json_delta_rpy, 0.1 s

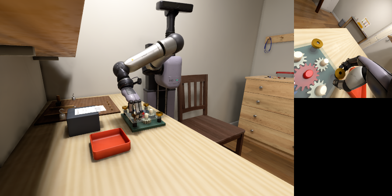R 451 -358 838, 0 0 -100, 98 19 0, 29, tips 12 19 104, 20 62 105, 5 58 105, -8 37 47. Base. Camera 945 -478 1043, -92 32 -25, 33 95 0

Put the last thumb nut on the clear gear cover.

{"arm": {"position": {"x": 2.9, "y": -2.5, "z": -0.6}, "rotation": {"roll": 0.0, "pitch": 0.0, "yaw": 0.7}, "grip": 0.38, "ring": {"ring_x": 0.0, "ring_y": -0.6, "ring_z": 1.7}}}
